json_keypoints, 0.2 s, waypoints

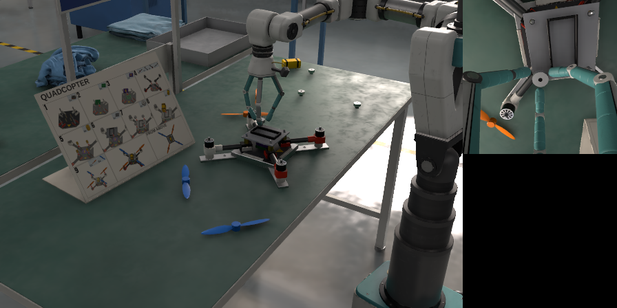R 500 158 90, 0 0 -100, 44 90 0, 32, tips 0 -23 199, 19 11 199, -19 11 199. Base. Camera -512 1300 817, 62 -62 -49, -71 -71 0
{"arm": {"points": [500.9, 157.9, 210.2, 489.0, 134.7, 90.2, 511.9, 181.3, 90.2], "thumb": [0.0, -22.6, 199.3], "index": [18.9, 11.4, 198.9], "middle": [-19.4, 11.1, 198.9]}, "base": [0.0, 0.0, 0.000]}

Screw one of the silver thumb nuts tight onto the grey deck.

{"arm": {"points": [500.9, 158.7, 210.1, 505.2, 133.1, 90.1, 495.4, 184.1, 90.1], "thumb": [0.0, -23.4, 199.4], "index": [18.7, 11.1, 198.9], "middle": [-18.7, 11.3, 198.8]}, "base": [0.1, 0.4, 0.001]}
